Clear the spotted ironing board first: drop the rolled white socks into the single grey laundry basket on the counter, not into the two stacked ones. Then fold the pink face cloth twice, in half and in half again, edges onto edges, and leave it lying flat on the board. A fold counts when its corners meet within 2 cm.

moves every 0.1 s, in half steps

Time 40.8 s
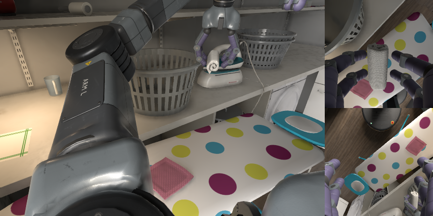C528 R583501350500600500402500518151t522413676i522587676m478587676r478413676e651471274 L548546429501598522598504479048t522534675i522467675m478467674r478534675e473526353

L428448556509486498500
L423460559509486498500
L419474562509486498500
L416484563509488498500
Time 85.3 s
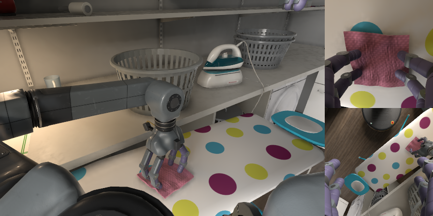C528 R584501350500600500402500518151t522413676i522587676m478587676r478413676e651471274 L505622370500600500573500569068t522544676i522457675m478456676r478543675e418542311

L500496500t500474494i500537490m500537490r500463490
L500486500i500527493m500527493r500473493
L502474500t500490499i500511499m500511499r500489499
L502470500t500498502i500498504m500498504r500502504
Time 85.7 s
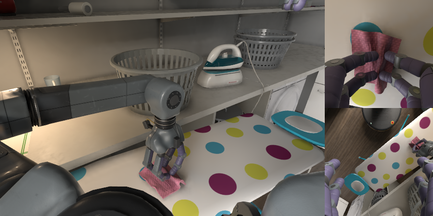C528 R583501350500600500402500518151t522413676i522587676m478587676r478413676e651471274 L505619370500600500573500569009t522519670i522491668m478489669r478510669e418542311

L500482498t500509506i500482508m500483508r500518508
Lt500518504i500475506m500475506r500526506
L500500500t500522503i500472504m500473504r500528504
Li500481501
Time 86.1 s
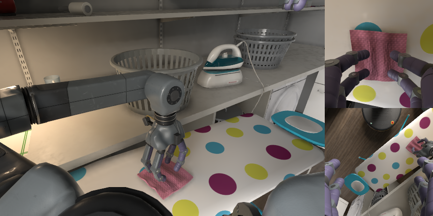C528 R583501350500600500402500518151t522413676i522587676m478587676r478413676e651471274 L505617370500600500573500569047t522534676i522468676m478467676r478533676e418542311

Lm500491500
hold
Lt500497500i500503500m500504500r500497500
Lt500488500i500512500m500512500r500488500
